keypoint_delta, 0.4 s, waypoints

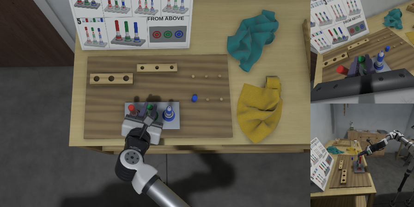R -35 841 181, 21 57 79, 97 -1 -25, 18. Base. Camera 1001, -2 97 23, 100 2 0

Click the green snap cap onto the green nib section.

R501500501516503493482504502
